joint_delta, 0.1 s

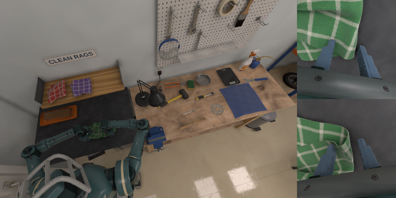R joints 78 29 -97 103 -103 80 -37, 418 -80 29, 0 1 -100, -92 -38 -1, 42. L joints 77 35 -95 104 76 -81 -37, 421 119 23, 0 1 -100, -95 31 1, 42. Torso joints 475. Base. Camera 30 -377 1218, 47 -6 -88, -20 -98 -4

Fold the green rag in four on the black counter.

R496500498498496495500500 L505499489499501510503500
